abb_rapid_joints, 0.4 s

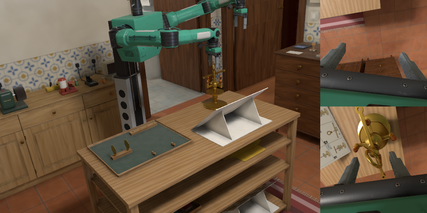R joints 92 5 -97 85 -88 83 -162, 567 90 292, 0 0 -100, -87 49 0, 62. L joints 107 57 -91 85 -82 104 -101, 623 420 483, 0 0 -100, -77 64 0, 110. Torso joints 753. Base. Camera 1444 -1738 902, -54 74 -40, 83 55 -10
T_ROB_R: MoveAbsJ [92.1,5.4,-97.1,84.5,-87.7,83.4,-162.1], vmax, fine, tool0;
T_ROB_R: g_MoveTo 61.8;
T_ROB_L: MoveAbsJ [106.9,56.8,-90.6,85.0,-82.0,104.4,-100.9], vmax, fine, tool0;
T_ROB_L: g_MoveTo 110.0;
Set_torso [752.8];
Set_base [0.0,0.0,0.0];

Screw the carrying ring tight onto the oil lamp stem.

T_ROB_R: MoveAbsJ [92.1,5.4,-97.1,84.5,-87.6,83.5,-162.0], vmax, fine, tool0;
T_ROB_R: g_MoveTo 23.6;
Set_base [0.0,0.1,0.0];
